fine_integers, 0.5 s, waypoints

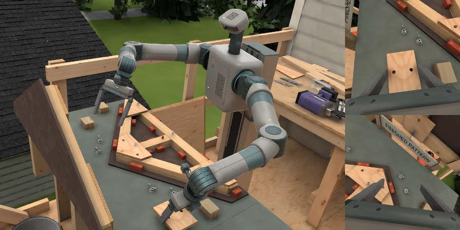R 729 57 162, 39 17 -91, 67 -73 15, 128. L 622 600 47, 9 -41 -91, -98 -22 0, 101. Base. Camera 1085 1395 977, -40 -77 -49, -91 41 9
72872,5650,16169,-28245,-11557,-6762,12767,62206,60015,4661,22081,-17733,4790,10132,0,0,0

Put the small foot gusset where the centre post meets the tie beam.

72877,5714,16199,-28248,-11557,-6759,12767,62206,60015,7161,22134,-17750,4767,9141,-1,-11,-2
